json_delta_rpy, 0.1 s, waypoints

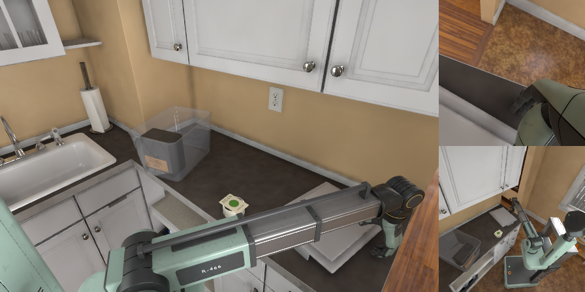R 245 -679 52, 53 31 -79, -68 -39 -61, 71, tips 15 4 125, 20 90 126, 4 90 126, -12 90 122. Camera -299 -193 766, 85 0 -52, -2 -100 -4

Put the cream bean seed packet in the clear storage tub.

{"arm": {"position": {"x": -3.7, "y": -1.9, "z": 5.1}, "rotation": {"roll": 0.1, "pitch": -0.5, "yaw": 0.0}, "thumb": {"thumb_x": -0.2, "thumb_y": 0.8, "thumb_z": 0.0}, "index": {"index_x": 0.1, "index_y": 0.2, "index_z": -0.8}, "middle": {"middle_x": 0.1, "middle_y": 0.0, "middle_z": 0.1}, "ring": {"ring_x": 0.0, "ring_y": -0.4, "ring_z": 0.0}}}
